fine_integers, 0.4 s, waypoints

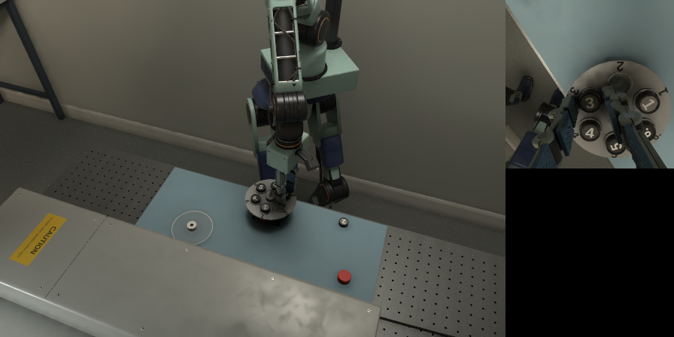R 455 -214 84, -1 1 -100, 61 -79 -1, 35. Camera 1124 -484 941, -66 18 -73, 29 96 -2
45454,-21366,8418,-29655,-10085,48,3454

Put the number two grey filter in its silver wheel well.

45700,-20953,9520,-29822,-9844,-44,3456
